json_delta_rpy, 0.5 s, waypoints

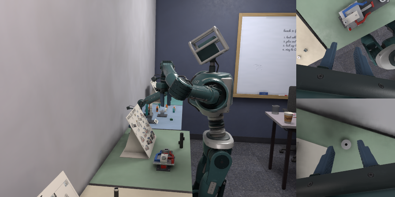R 595 -398 60, 37 19 -91, 48 -88 1, 49. L 293 202 388, 0 0 -100, -70 -71 0, 36. Base. Camera 220 1674 703, 11 -98 -19, -99 -12 1

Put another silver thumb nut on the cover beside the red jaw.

{"right": {"position": {"x": 5.3, "y": 3.3, "z": -38.3}, "rotation": {"roll": 0.0, "pitch": 0.1, "yaw": 0.0}}, "left": {"position": {"x": 0.5, "y": 0.0, "z": -0.2}}, "base": {"forward": 0.4, "left": -0.1, "turn_left": 0.0}}
